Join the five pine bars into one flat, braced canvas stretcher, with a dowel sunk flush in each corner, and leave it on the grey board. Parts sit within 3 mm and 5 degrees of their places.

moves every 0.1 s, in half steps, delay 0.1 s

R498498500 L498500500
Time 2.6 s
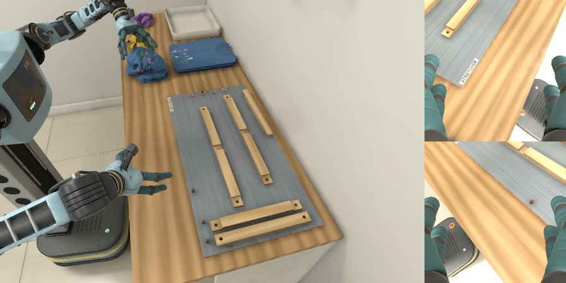C548 R454642352523565572588518456112t519434631i519566631m481566631r481434631e369629297 L427636491543568440426488434112t519566631i519434631m481434631r481566631e341637546

B503502497
B511506490
R500500502 L500500502 B522511480
R503502505 B534516470
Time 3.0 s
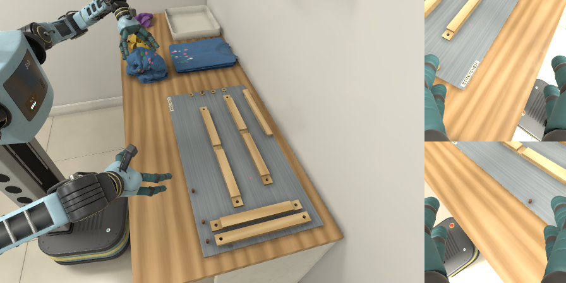C548 R454641351525565572587518454112t519434631i519566631m481566631r481434631e370629298 L430635491542568440425489435112t519566631i519434631m481434631r481566631e344637547

B543520461
B551523455
B556525450
B559527447
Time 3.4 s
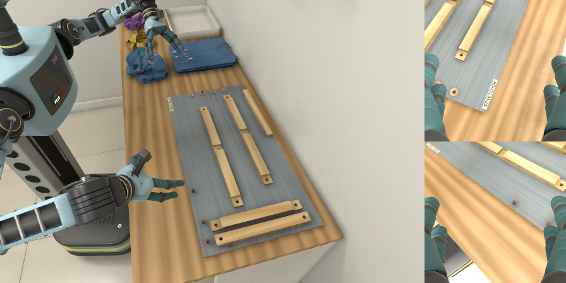C548 R464642347533565569581518444112t519434631i519566631m481566631r481434631e373629304 L457636489534568435418488445112t519566631i519434631m481434631r481566631e374637554

B560527447
B558526448
B554524452
B547522457
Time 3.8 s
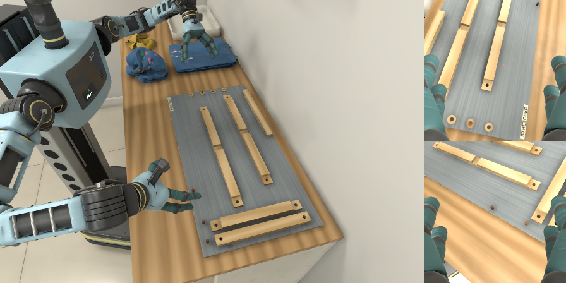C548 R477642339544565562570518431112t519434631i519566631m481566631r481434631e379629313 L495636480522568430409488460112t519566631i519434631m481434631r481566631e429637558

B539518465
B530514473
B519509483
B508504492
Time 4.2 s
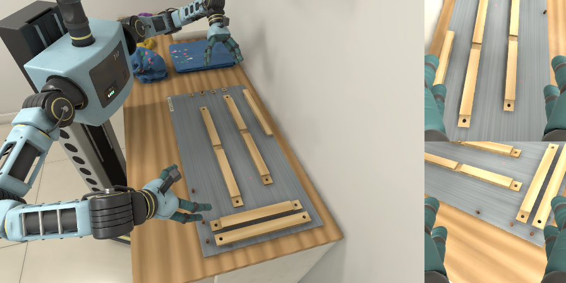C548 R482642335549565558564518426112t519434631i519566631m481566631r481434631e382628316 L511636474516568429406488467112t519566631i519434631m481434631r481566631e450637557

hold
hold
hold
hold
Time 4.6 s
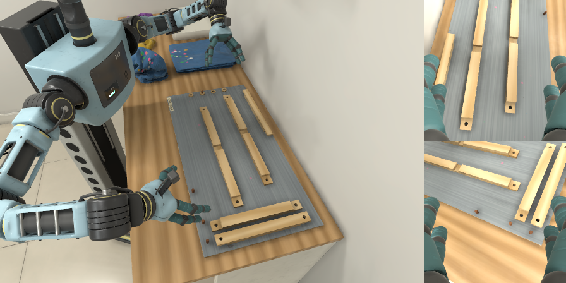C548 R481641334550565558564518425112t519434631i519566631m481566631r481434631e383628317 L511635473516568429406489468112t519566631i519434631m481434631r481566631e454637556

hold
hold
hold
hold
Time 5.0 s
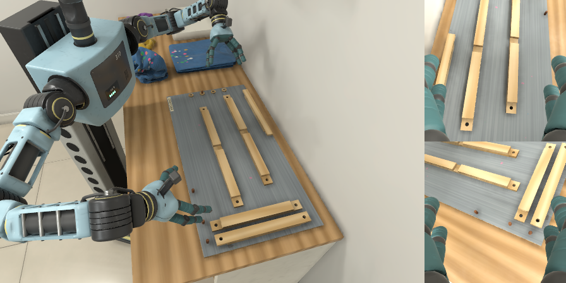C548 R482642334549565558564518425112t519434631i519566631m481566631r481434631e383629317 L512636473516568429406488468112t519566631i519434631m481434631r481566631e454637556

hold
hold
R507508524498504500500
R515520551496508501500
R529534582493512503500
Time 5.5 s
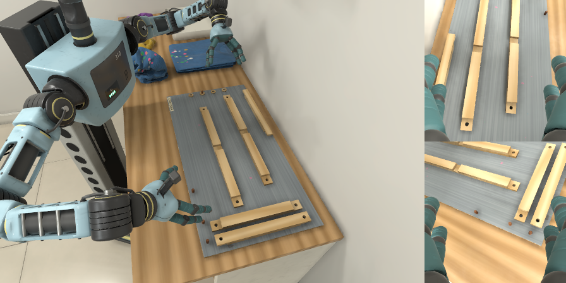C548 R482642335550565557563518425112t519434631i519566631m481566631r481434631e383629317 L512636473516568429406488468112t519566631i519434631m481434631r481566631e454637556

R536542602491514502500
R544548616491516502500
R546550623491518502500
R547550627492518500500
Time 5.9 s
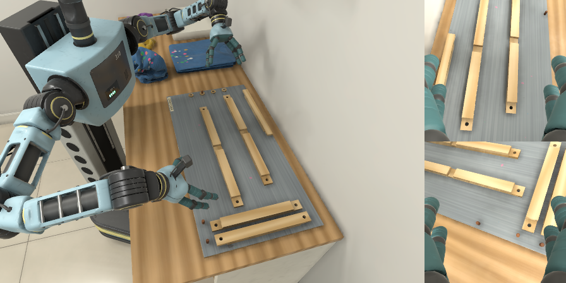C548 R488649349552569551557516420112t519434631i519566631m481566631r481434631e386632317 L512636473516568429406488468112t519566631i519434631m481434631r481566631e454637556

R549550630490518500500
R549550630490518500500
R549550630490518500500
R549550630490518500500
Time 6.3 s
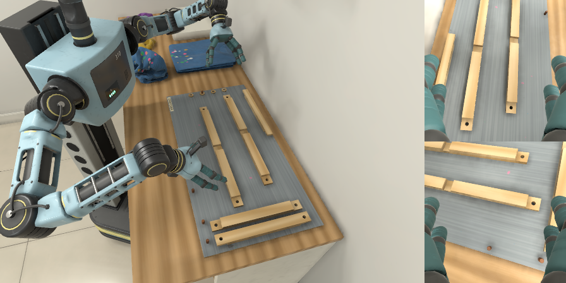C548 R497659371556572540548511413112t519434631i519566631m481566631r481434631e401645321 L512636473516568429406488468112t519566631i519434631m481434631r481566631e454637556

R549550630490518500500
R549550630489520502500
R549550630489520502500
R549550630489520502500
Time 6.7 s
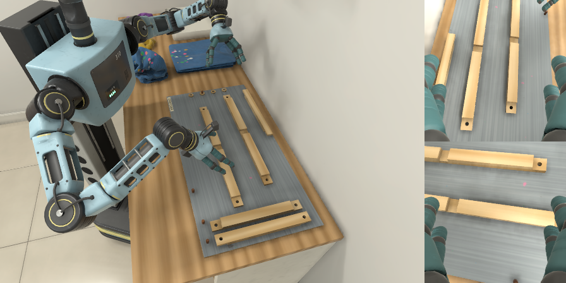C548 R505667391559575530538507408112t519434631i519566631m481566631r481434631e419654332 L512636473516568429406488468112t519566631i519434631m481434631r481566631e454637556

R547552629489518502500e595540605
R544558623491518502500e581536606
R539562609492516500500e564530600
R526566577e537526574
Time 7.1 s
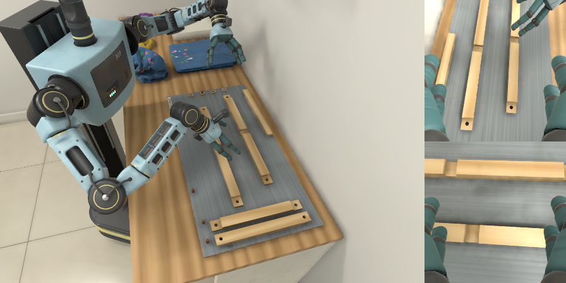C548 R513675409560577521530503405112t519434631i519566631m481566631r481434631e430658345 L512636473516568429406488468112t519566631i519434631m481434631r481566631e454637556

R514562546496506499500
R504544519
hold
R498508502
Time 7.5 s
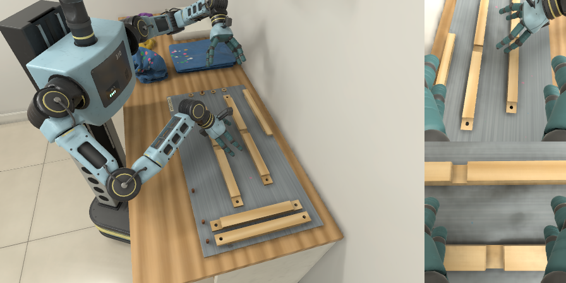C548 R516685419561578516525500403112t519434631i519566631m481566631r481434631e435662354 L512636473516568429406488468112t519566631i519434631m481434631r481566631e454637556

hold
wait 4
R497498497
hold
hold
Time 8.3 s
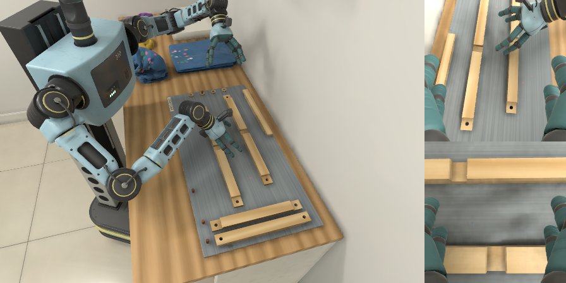C548 R516686419561578516525500403112t519434631i519566631m481566631r481434631e434662354 L512636473516568429406488468112t519566631i519434631m481434631r481566631e454637556

hold
R498510498
R498522498
R497526497
R495522497
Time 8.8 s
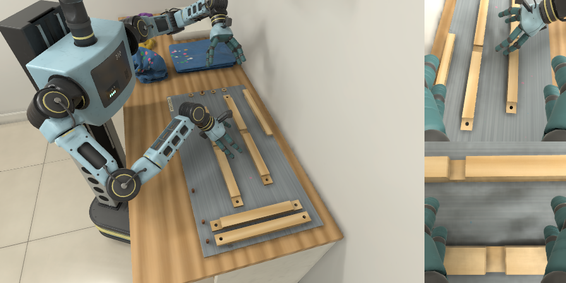C548 R516688419561578516525500403112t519434631i519566631m481566631r481434631e434663354 L512636473516568429406488468112t519566631i519434631m481434631r481566631e454637556

R490514498
R484510497
R471504500
R456502504
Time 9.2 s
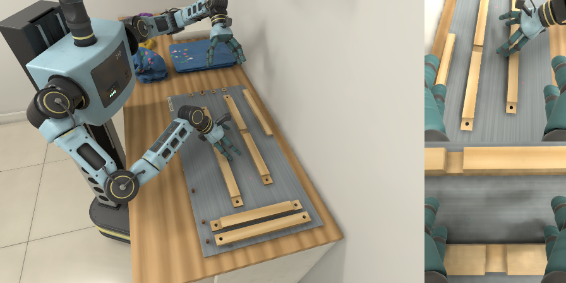C548 R515691419561578516525500403112t519434631i519566631m481566631r481434631e433664354 L512636473516568429406488468112t519566631i519434631m481434631r481566631e454637556

R436500510
R421500515
R413498515
R410500517
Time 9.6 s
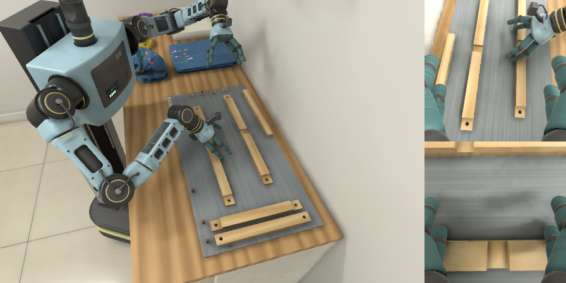C548 R503691421561578516525500403112t519434631i519566631m481566631r481434631e427666351 L512636473516568429406488468112t519566631i519434631m481434631r481566631e454637556

R416500516
R423500514
R436500512
R447500509e492498492
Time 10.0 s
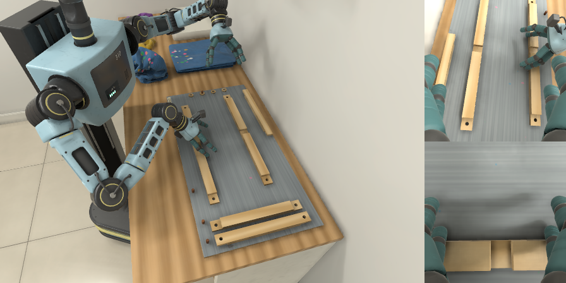C548 R492691423561578516525500403112t519434631i519566631m481566631r481434631e424668349 L512636473516568429406488468112t519566631i519434631m481434631r481566631e454637556

R464500506e500494492
hold
hold
hold
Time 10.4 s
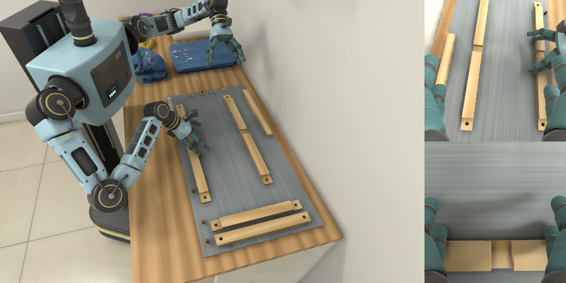C548 R487691424561578516525500403112t519434631i519566631m481566631r481434631e423667348 L512636473516568429406488468112t519566631i519434631m481434631r481566631e454637556

Rm500499500
hold
R500496500
R506492501
R508484502
R506476501
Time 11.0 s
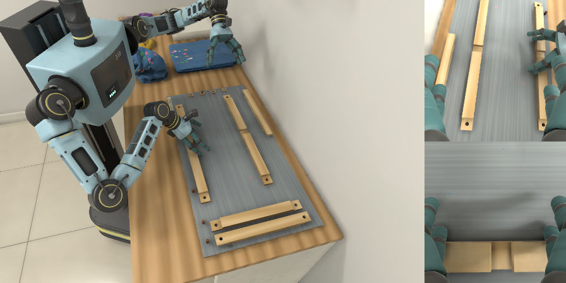C548 R487690424561578516525500403112t519434631i519566631m481565631r481434631e424667348 L512636473516568429406488468112t519566631i519434631m481434631r481566631e454637556

R508464502m500501500
R515450505500500498500
R542452514501500496500e550468513
R581466522501500494500e560464524
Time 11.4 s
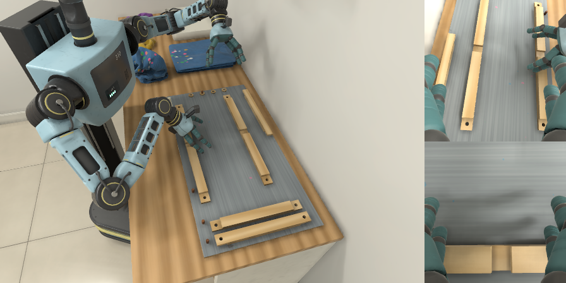C548 R489684425561578516525500403112t519434631i519566631m481566631r481434631e428665350 L512636473516568429406488468112t519566631i519434631m481434631r481566631e454637556

R612482531502500490500
R631492538503500488500
R635496538503500488500
R634498540503498488500
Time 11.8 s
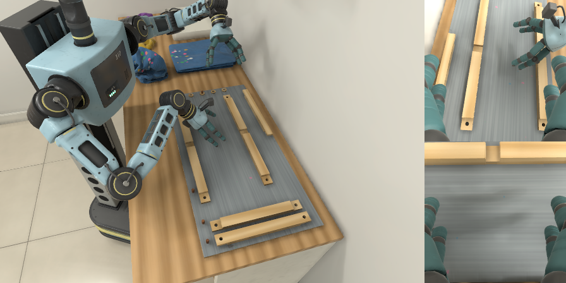C548 R504682429564576516525500403112t519434631i519566631m481566631r481434631e436661355 L512636473516568429406488468112t519566631i519434631m481434631r481566631e454637556

R615508534505498489500e548468550
R585522525e533474534
R548528513e518484518
R521522505501500496500
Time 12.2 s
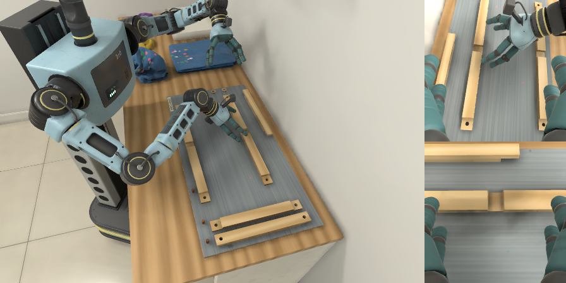C548 R525683436567572518526500403112t519434631i519566631m481566631r481434631e445656364 L512636473516568429406488468112t519566631i519434631m481434631r481566631e454637556

hold
hold
hold
hold
